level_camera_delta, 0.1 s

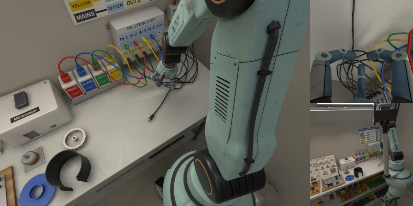R 46 567 478, -8 98 16, -57 -18 80, 27, tips 0 -21 132, 19 11 133, -19 11 133. Base. Head -32 58. Camera 695, 0 85 53, 100 0 0

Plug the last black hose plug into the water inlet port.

R492511478483522505501t500500500i501501500m500500500 B500500500
